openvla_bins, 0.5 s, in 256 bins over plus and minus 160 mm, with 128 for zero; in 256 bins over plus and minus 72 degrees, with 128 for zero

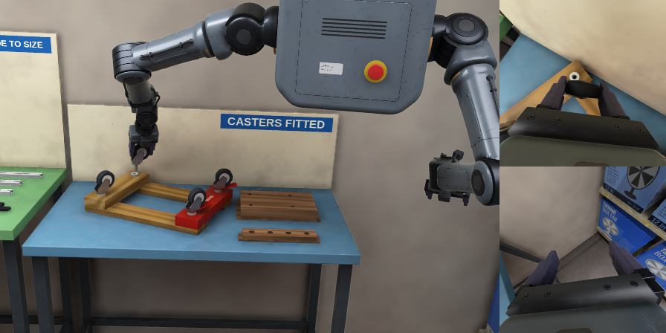R 609 94 1611, 36 41 84, 88 16 -45, 94. L -393 -55 1897, -25 60 76, 93 -8 37, 59. Base. Camera 761, 5 -94 -34

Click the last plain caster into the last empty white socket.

128 128 128 128 128 128 255 118 127 152 127 128 127 134 128 128 128
